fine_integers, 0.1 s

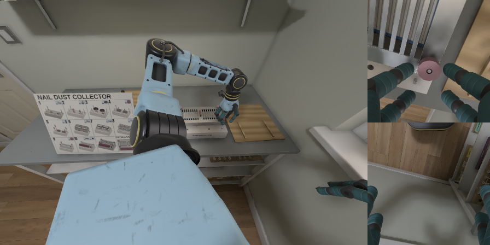R 411 -21 275, 0 0 -100, 0 100 0, 112, tips 19 -66 131, 19 66 131, -19 66 131, -19 -66 131. L 417 427 100, 0 -9 -100, 100 4 0, 32, tips 19 24 131, 19 -24 131, -19 -24 131, -19 24 131. Base. Head 72 49. Camera 77 76 578, 20 63 -75, 95 -30 0
41064,-2137,27466,-1,-31397,16,11170,1856,-6586,13115,1857,6571,13121,-1857,6571,13121,-1857,-6571,13121,41710,42671,10045,21311,22172,-939,3181,1870,2369,13059,1857,-2432,13129,-1857,-2408,13090,-1857,2356,13112,0,0,0,12620,8510

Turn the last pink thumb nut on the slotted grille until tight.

41063,-2151,27466,-1,-31407,13,11170,1856,-6583,13116,1857,6567,13123,-1857,6567,13123,-1857,-6567,13123,42243,42748,10037,17810,24978,-804,3187,1871,2376,13055,1857,-2477,13122,-1857,-2432,13084,-1857,2355,13130,-3,-11,-3,12615,8510
